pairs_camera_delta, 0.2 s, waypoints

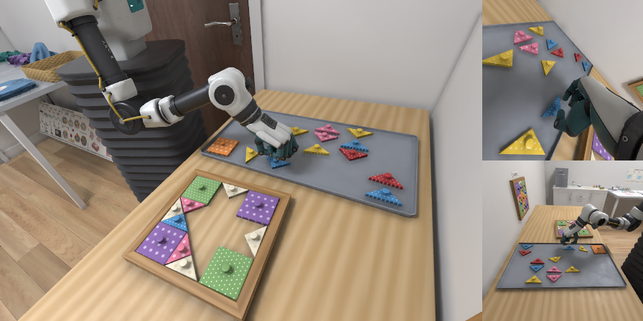R 94 -8 618, 11 75 65, 95 11 -29, 11, tips 17 29 107, 17 65 108, 6 44 74, -10 41 66, -21 39 59. Base. Camera 440, -11 -75 -65

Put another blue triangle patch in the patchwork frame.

position x=+1 y=+7 z=+7 grip=-1 thumb thumb_x=+0 thumb_y=+0 thumb_z=+0 index index_x=+0 index_y=-1 index_z=+0 middle middle_x=+0 middle_y=+0 middle_z=+0 ring ring_x=+0 ring_y=+0 ring_z=+0 little little_x=+0 little_y=+0 little_z=+0 | base forward=+0 left=+0 turn_left=+0.0
